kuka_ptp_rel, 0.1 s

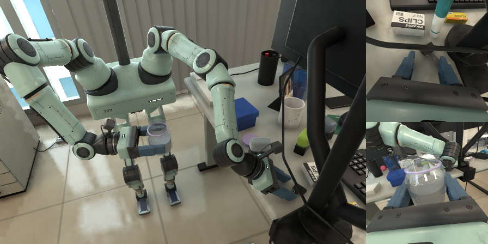R joints 9 49 7 109 90 65 11, 389 50 142, 23 97 -1, 97 -23 0, 72. L joints 16 72 31 49 67 -71 110, 590 370 18, 30 73 -61, 93 -37 0, 52. Torso joints 288. Camera 914 0 619, -76 18 -63, 28 96 -7

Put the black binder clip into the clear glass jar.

R: PTP_REL {A1 -0.01, A2 -0.02, A3 0.01, A4 0.06, A5 0.03, A6 -0.02, A7 -0.06}
R: GRIP(62.0)
L: PTP_REL {A1 -0.04, A2 0.41, A3 0.05, A4 -1.26, A5 0.11, A6 0.42, A7 -0.83}
L: GRIP(52.4)
